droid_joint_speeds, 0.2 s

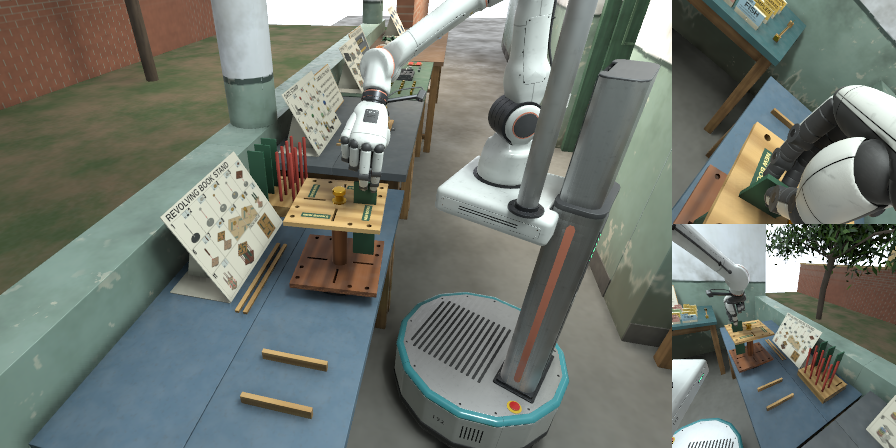R joints -46 -2 126 36 58 -121, 264 409 324, 4 8 -100, -46 89 6, 0, tips 21 55 176, 33 76 178, 9 77 178, -14 61 79, -31 59 72. Torso joints 575. Base. Camera -268 1185 816, 53 -64 -55, -77 -63 -1

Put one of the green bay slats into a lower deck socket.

[-0.01, 0.07, 0.06, 0.12, -0.10, -0.10, 1.00, 0.000, 0.000, 0.000, 0.000, 0.000, 0.000, 0.000, 0.000, 0.000, 0.000, 0.000, 0.000, 0.000, 0.000, 0.000, 0.000, 0.000, 0.000, 0.00]
